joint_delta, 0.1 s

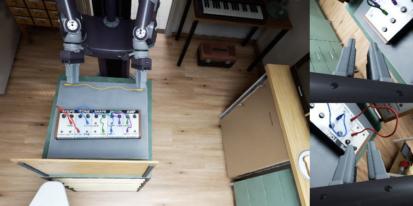R joints -19 -6 -9 148 89 -15 40, 417 -125 247, 76 -1 -65, 58 -45 68, 22. L joints -10 -7 -7 148 89 -11 36, 417 169 239, 74 6 -68, -57 -48 -67, 22. Torso joints 688. Base. Camera 925 106 1111, -43 13 -89, 1 99 14

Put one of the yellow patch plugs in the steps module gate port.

R453449553506596397375500 L435485518501639390349500
